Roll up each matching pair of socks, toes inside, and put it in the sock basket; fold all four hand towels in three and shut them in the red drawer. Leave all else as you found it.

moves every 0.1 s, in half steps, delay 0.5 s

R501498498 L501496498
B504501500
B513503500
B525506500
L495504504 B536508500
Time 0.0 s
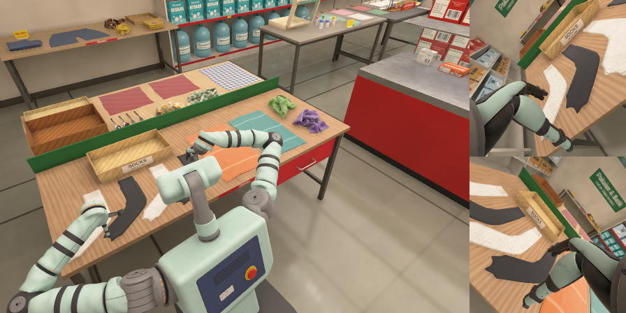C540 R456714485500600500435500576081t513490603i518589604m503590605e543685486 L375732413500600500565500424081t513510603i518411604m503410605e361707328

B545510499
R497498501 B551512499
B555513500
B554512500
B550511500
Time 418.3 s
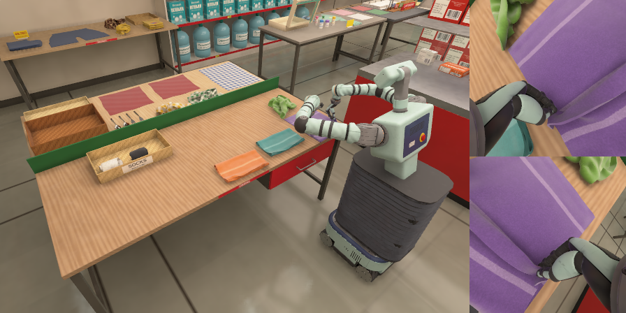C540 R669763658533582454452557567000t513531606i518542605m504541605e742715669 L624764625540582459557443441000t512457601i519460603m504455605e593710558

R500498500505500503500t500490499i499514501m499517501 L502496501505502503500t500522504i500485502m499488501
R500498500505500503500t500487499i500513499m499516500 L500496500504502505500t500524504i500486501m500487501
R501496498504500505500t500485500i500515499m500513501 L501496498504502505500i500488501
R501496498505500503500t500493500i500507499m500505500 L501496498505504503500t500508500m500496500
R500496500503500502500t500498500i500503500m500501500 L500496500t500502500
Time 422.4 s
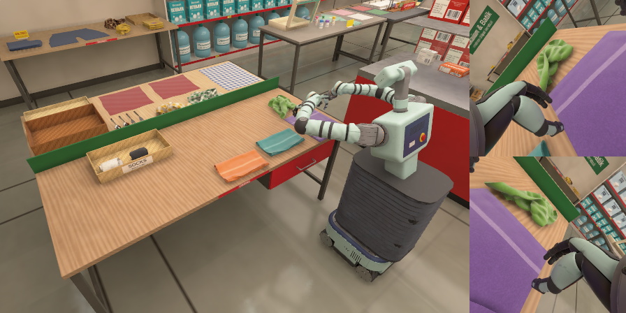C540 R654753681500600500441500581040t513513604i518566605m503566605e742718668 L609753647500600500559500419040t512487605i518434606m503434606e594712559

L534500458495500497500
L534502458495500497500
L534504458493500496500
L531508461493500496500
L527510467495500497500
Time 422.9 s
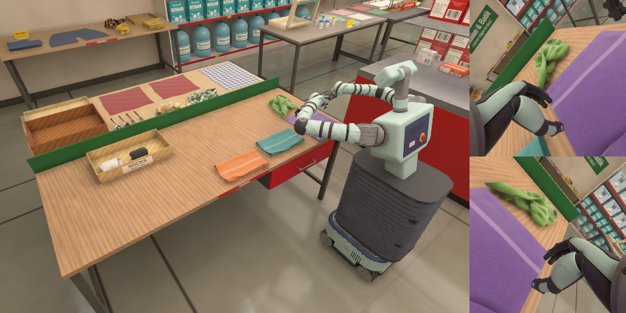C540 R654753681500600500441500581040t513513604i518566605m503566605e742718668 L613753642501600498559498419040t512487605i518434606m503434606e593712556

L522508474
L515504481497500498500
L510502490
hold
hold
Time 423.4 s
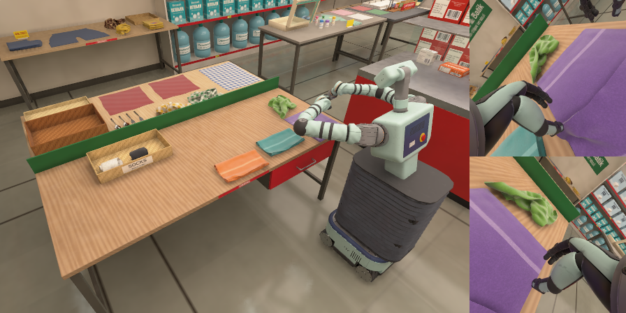C540 R654753681500600500441500581040t513513604i518566605m503566605e742718668 L622755631504600494559493419040t512487605i518434606m503434606e591710553

L501496498
hold
R500496500 L496496507
R499496504 L486498517502500501500
R498498511 L478498529503500502500
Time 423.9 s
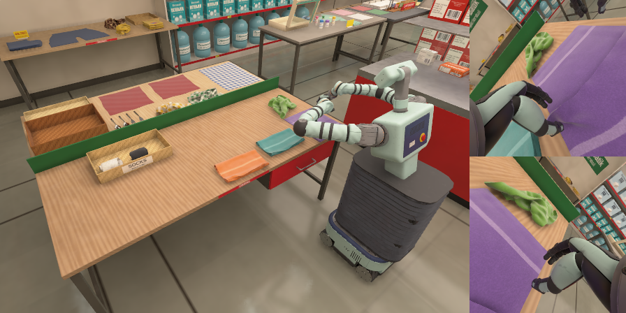C540 R654753681500600500441500581040t513513604i518566605m503566605e742718668 L625757627506600492558490419040t512487605i518434606m503434606e591711552

R495500514 L473496537505500503500
R494502515 L468496544505500503500
R492504516 L464498546505500503500
R490504518 L465500549507500504500
R490504518 L464500550507500504500
R489506519 L462500552505500503500
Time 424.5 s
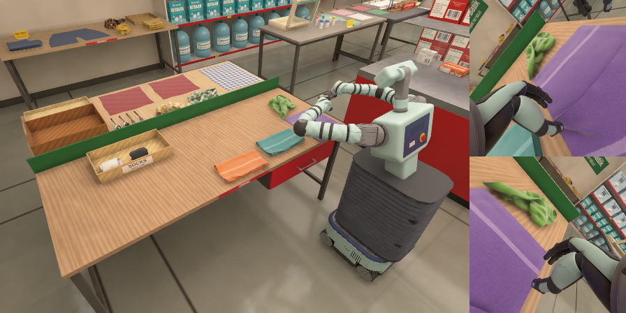C540 R653753682500600500441500581040t513513604i518566605m503566605e742718668 L622757631505600493558491419040t512487605i518434606m503434606e591711553

R487508520 L462500552505500503500
R487510520 L462504552
R487512520 L464508550505500503500
R488518518 L469512542
R489522517 L478514533
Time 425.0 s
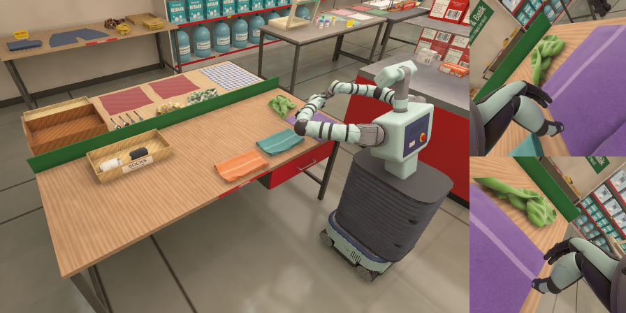C540 R651755687500600500441500581040t513513604i518566605m503566605e739719667 L612758644503600497559496419040t512487605i518434606m503434606e594714558

R491522513 L484516523
R494520508 L491516513
R498510503 L497510505
hold
hold
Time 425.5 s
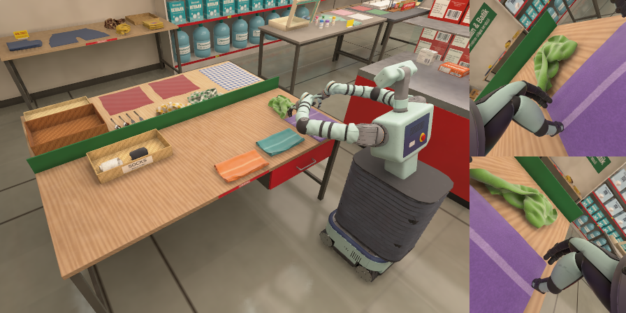C540 R646759693500600500441501581040t513513604i518566605m503566605e735720666 L601760658501600499559499419040t512487605i518434606m503434606e598717566

hold
R501498498
R501502498 L501502498
R501504498 L500508500
R501506498 L500512500
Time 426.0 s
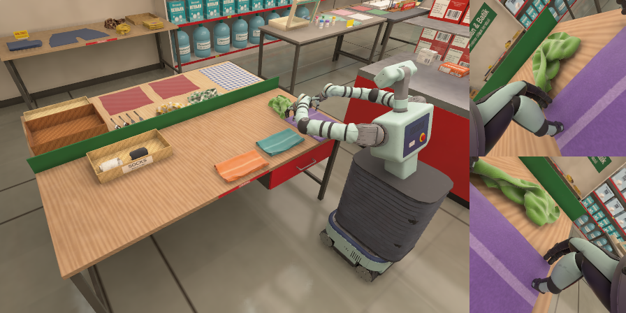C540 R645764696500600500441500581040t513513604i518566605m503566605e733722665 L599764662501600500559499419040t512487605i518434606m503434606e600719569

R501508498 L500512500
R500508500 L499512502
R500504500 L499510502
L500510500
R500502500 Li499499500
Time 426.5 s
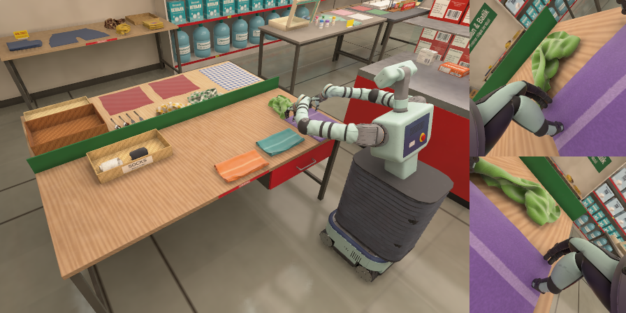C540 R644765696500600500441500581040t513513604i518566605m503566605e733723664 L599766663500600500559500419040t512487605i518434606m503434606e601720569

L500506500i499498500m500498500
R500502500
L500504500t501498500m501497501
hold
Li500497500
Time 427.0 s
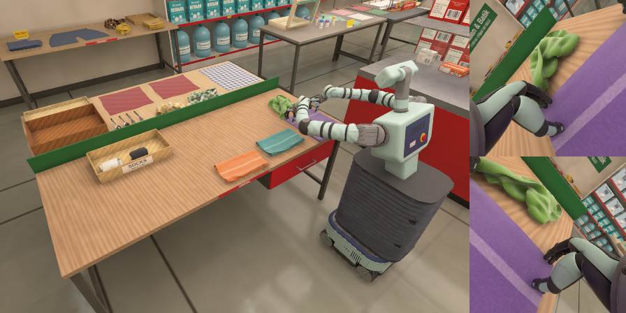C540 R644767696500600500441500581040t513513604i518566605m503566605e732724664 L598768663500600500559500419040t512488605i518436605m503436605e602721570

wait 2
R501502498t500506500i500495500m500495500 Lt501494500i500504501m500504501
R504502498 L501502496m500504500
R505502496 L503502495m500505500
R503502495t500505500i500496500m500495500 L503504495t500495500i500507500m500505500
R504502493i500496500m500496500 L504502493t500495500i500508499m500505500
R506502494t500504500i500496500m500496500 L504502493t500495500i500508499m500505500
R505502496t501504500i500496500m500496500 L504504493t500495500i500507500m500505500
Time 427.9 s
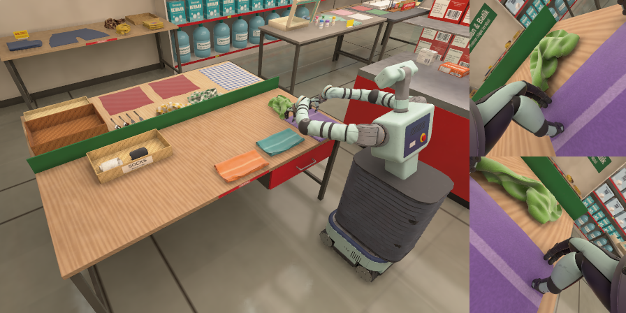C540 R644767696500600500441500581040t513513604i518565605m503565605e732724664 L598768663500600500559500419040t512487605i517435605m504435605e602721570

R505500496t500504500i500496500m500496500 Lt500495500i500506500m500505500
R506502494t500504500i500495500m500496500 L503504492t500495500i500506500m500505500
R504502493t500504500i500495500m500496500 L503504492t500494500i500508499m500505500
R504502493t500504500i500495500m500496500 L504504493t500495500i500508499m500505500
Rt500504500i500495500m500496500 L504504493t500494499i500507499m500505500
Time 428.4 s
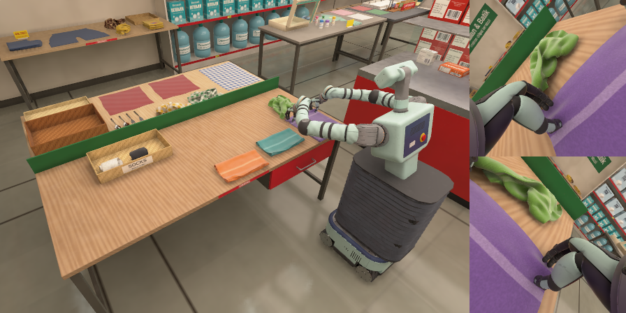C540 R645767695500600500441500581027t512519604i518559605m503558605e733725664 L599767662500600500559500419026t512481605i517443605m504442605e601721569

R503502495t500504500i500495500m500496500 Lt500494500i500506500m500505500
R504502493t500504500i500495500m500496501 L503504495t500494500i500506500m500505500
R506502494t500504500i500494500m500496501 L504504493t500494500i500506500m500505500
R506502494t500504500i500494500m500495500 L504504493t500493499i500508498m500505500
Rt500505500i500493499m500494499 L503506492t500492499i500503499m500506500
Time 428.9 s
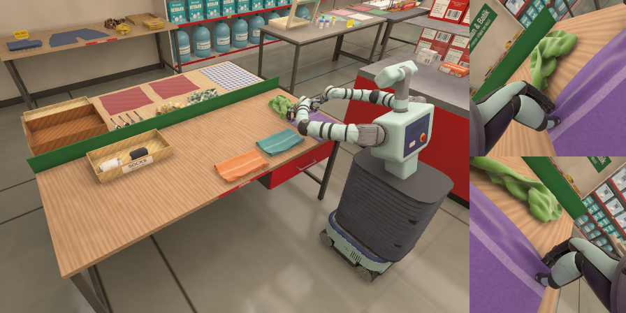C540 R646767694500600500441500581016t512525604i518553605m503552605e734725664 L600767661500600500559500419013t512475605i517450606m504449605e600721568

R502504497t500506499i500492498m500493499 L502506494t500496499m500506499
Rt500507499m500494499 Lt501489497i499508498m500504498
R501502498t500503499i500497499 Lt502476490i498516493m500508495
Rt502516495i499490496m501495497 Lt504465483i497523488m500511493
Rt503527489i498482492m501491495 Lt505463481i497525487m501513493
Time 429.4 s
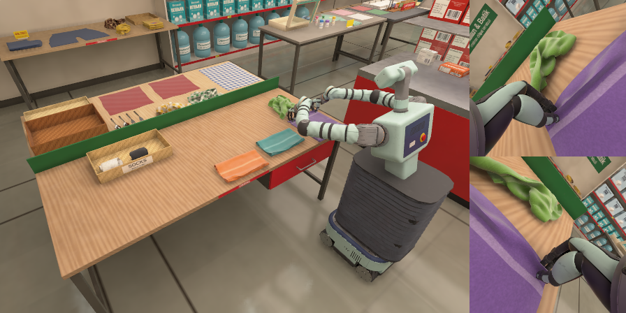C540 R647767693500600500441500581008t512528605i518547606m503548606e735725665 L600767660500600500559500419004t512471606i518455606m504455606e600721567

Rt505535482i497477488m501489493 L501504498i496524487
hold
hold
R503492495502500501500 L501496496503500502500
R504484493505500503500 L503486492505500503500
R507472490508500506500i497478488m501489494 L508474488507500504500
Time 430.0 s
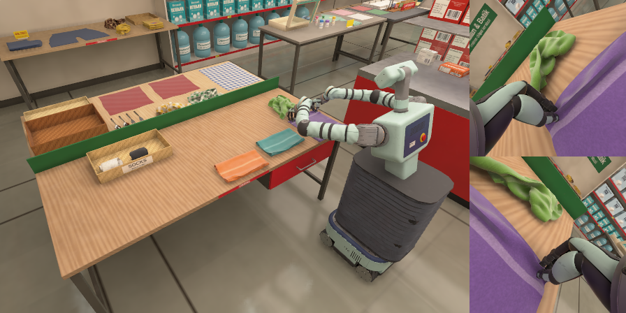C540 R647767693500600500441500581002t512530605i518544606m504544606e735725665 L601767660500600500559500419001t512470605i518457606m503457606e600721567

R510460485510500507500 L513462485510500507500
R515456478510500507500 L515458478510500510500
R517458475512500508500t504532483i497477488 L517458475512500508500
R518462474512500508500 L519460472512500508500
R520464470510500510500 L523464470512500508500
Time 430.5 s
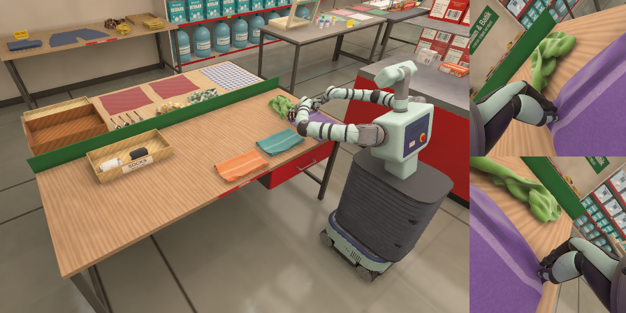C540 R647766692499600502441498581000t513531605i518543606m504544605e736725665 L601766659499600502559502419000t513470606i518458606m501458606e599721566

R523468470510500507500t504533483 L523468470510500507500
R522474471508500506500m503490495 L520472470508500506500
R517480475507500504500 L517480475507500504500
R513486480505500503500 L514488483505500503500
Rt504533482i497476487 L507492490
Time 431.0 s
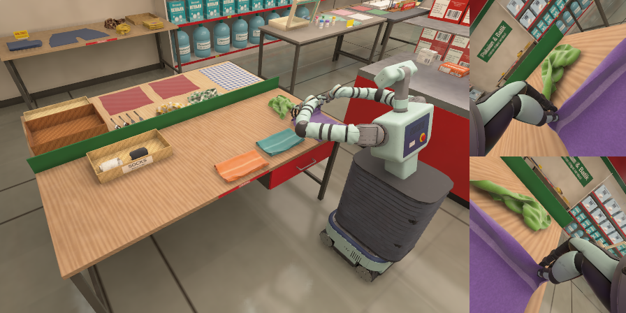C540 R650756687491599512442485580000t513532605i518543606m501542605e743723667 L604756654491599512558515420000t513470606i518458606m501458606e595718560

R502496497
hold
hold
hold
hold
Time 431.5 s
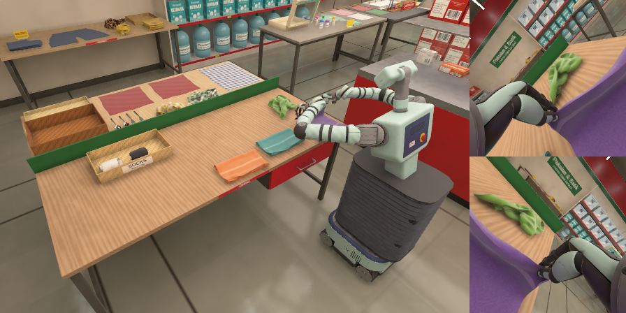C540 R655749681485597520443475579000t513532605i518543606m501541605e748723668 L609750648486597520557524421000t513470606i518458606m501458605e593717555

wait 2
R507494490 L507494493
R514492483 L513490485
R518488476 L518488474
R521486469e509492504 L522488467
R525488464 L526490465e496490492
R529492461 L529492461
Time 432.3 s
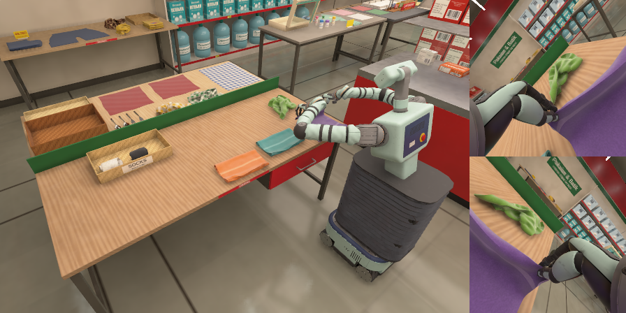C540 R655749680485597520443475579000t513532605i518543606m501541605e748723668 L609750647486597520557524421000t513470606i518458606m501458605e593717554

R530494460 L530492460
R528498459500500500500 L528498459499498502500
R528504459502500501500 L530504460501500503500
R528508459 L529508461502500501500
R528512459502500501500 L529514461502500501500
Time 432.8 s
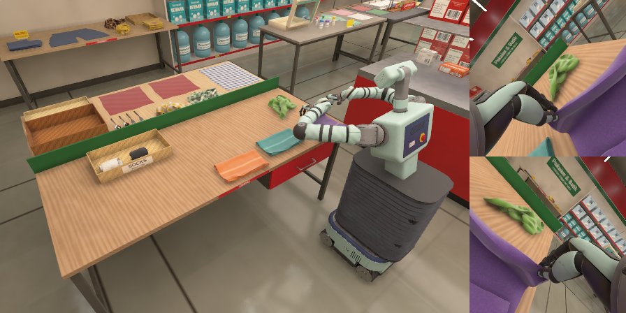C540 R661747673485597520443475578000t513532605i518543606m501541605e751721669 L615747640486597520557525421000t513469606i518458606m501458605e591716551

R529516461 L529516461
R527520463503500499500 L527518460502500501500
R526520462 L526520462
R525522464 L526522465
R524524465502500501500 L525524466502500501500
